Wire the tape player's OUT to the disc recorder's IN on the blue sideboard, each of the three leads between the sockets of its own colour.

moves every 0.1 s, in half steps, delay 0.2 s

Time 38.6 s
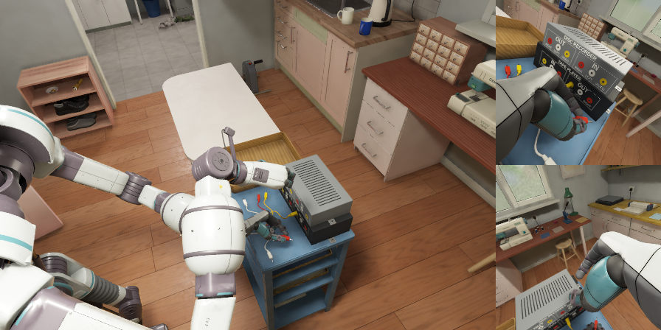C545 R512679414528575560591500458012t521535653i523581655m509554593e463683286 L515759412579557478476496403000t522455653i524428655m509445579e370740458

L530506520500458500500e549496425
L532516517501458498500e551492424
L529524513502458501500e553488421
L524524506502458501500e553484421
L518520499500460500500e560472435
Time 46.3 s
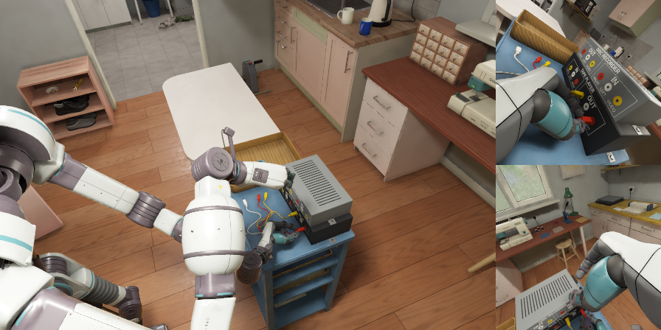C545 R512679414528574561591500458012t521535653i523581655m509554593e464683286 L527766419590535526529496404000t520454653i524429655m509445583e389736431

L514500504499500502500e515488505
L515500505498500504500i502515495m500499497e521484507
L517500506e518486504
L519500506499500502500e516488498
L521500507499500502500e519486502
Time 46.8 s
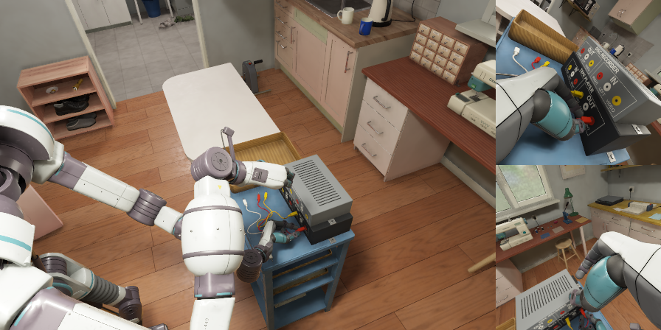C545 R512679414528574561591500458012t521535653i523581655m509554593e463683286 L527766419590537525528496404000t519454653i524430655m509444580e389735433

L523498508499500502500e524484506
L523500508498500504500
L525502509
hold
L517502506500500500500
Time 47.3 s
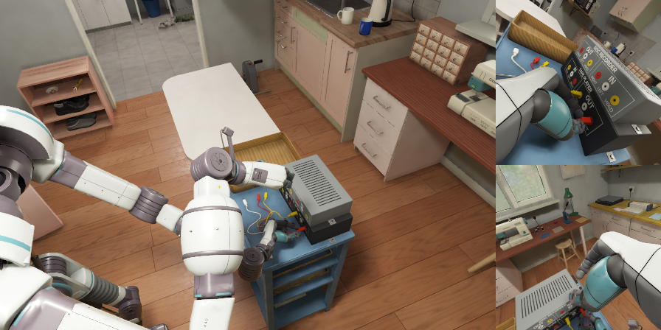C545 R512679414528574561591500458012t521535653i523581655m509554593e463683286 L529765420589539525529496404000t517454653i524430655m509444579e392733434

hold
hold
L510502502
L503502499t505491497i502509497m500500502
L503502499t504501499i500499499m500501504
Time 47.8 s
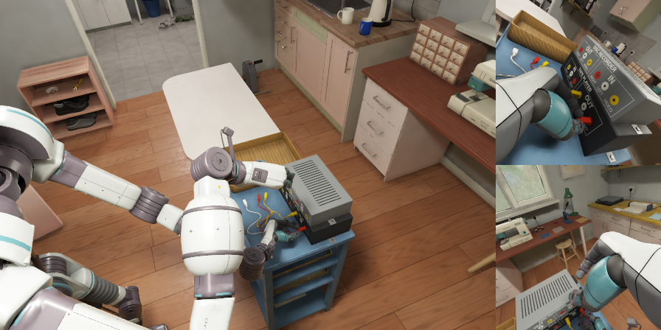C545 R511679414528574561591500458012t521535653i523581655m509554593e463683286 L528765420588539525529496404000t517454653i524430655m509444579e392733434

Lt503507500i499492500m500502512
L503496499t503508500i499491500m500501507
L501492498t503508501i499491501
L496484498t501504500i500497500m500500503
L492478499t500501500m500500503
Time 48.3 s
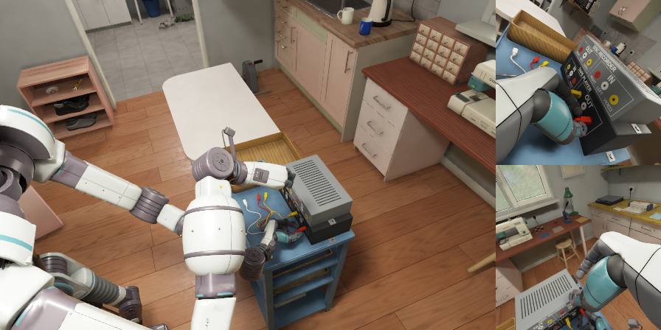C545 R512679414528574561591500458012t521535653i523581655m509554593e463683286 L528765419589539525529496404009t522462653i524421655m509445588e392733434

L487478499502508501500i500501500
L485482500501520503500t499499500m500500502e474508552
L478486499503530503500e462510575
L473484497503536503500e453508584
L467490492502540505500e448506586
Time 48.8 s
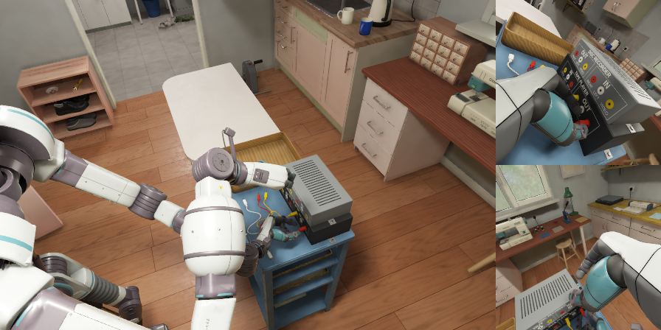C545 R512679414528574561591500458012t521535653i523581655m509554593e463683286 L526760419590540517520497402009t521463653i524421655m509446592e389734440

L465486491502540505500e449500589
L462490487502540505500e450496587
L460494486502540505500e452490584
L463496485503542503500e456482583
L465498486503542503500e461476581
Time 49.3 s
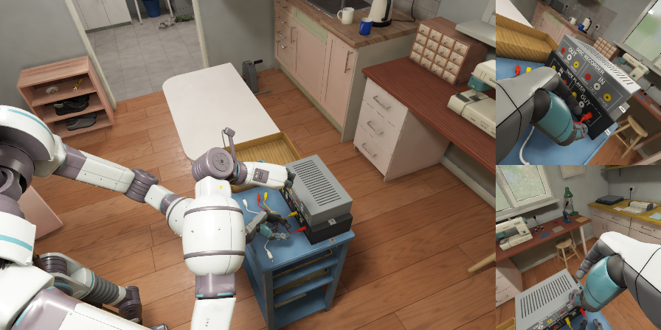C545 R512679414528575561591500458012t521535653i523581655m509554593e463683286 L516758415588545487486499401009t521463653i524421655m509446592e376735461

L465504486502540505500e464474576
L464504486502540505500e469470574
L466506487502542505500e474464572
L467514485501542507500e478460569
L471516487502540505500e485458563
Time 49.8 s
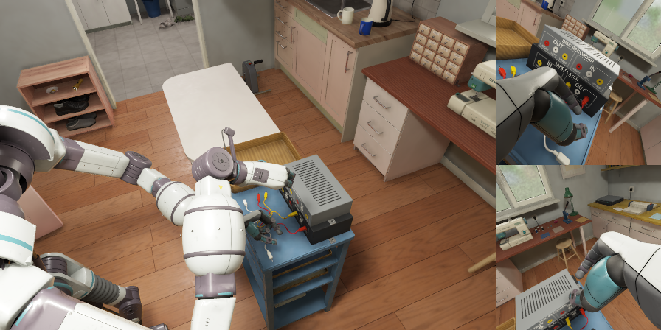C545 R512679414528574561591500458012t521535653i523581655m509554593e464683286 L505759409575550456449501414009t521463653i524421655m509446592e365728484

L473520488502540505500
L478528490501542507500
L486532492501542507500
L497530497502542505500e527442543
L504526502502540505500e539434540
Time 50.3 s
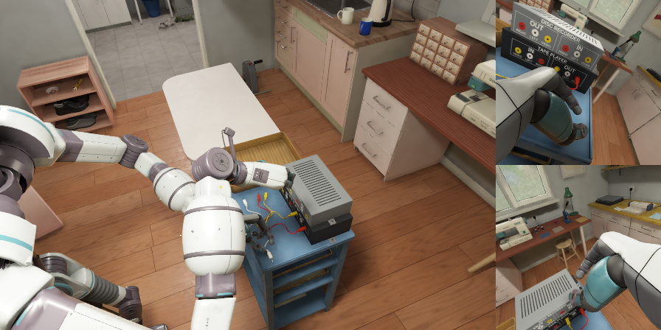C545 R512679414528574561591500458012t521535653i523581655m509554593e464683286 L498765405552555434422499437009t521463653i524421655m509446592e364717498

L508516506502534505500e544434533
L508510506502526505500e540442522
L505504504501514503500e527464514
hold
hold
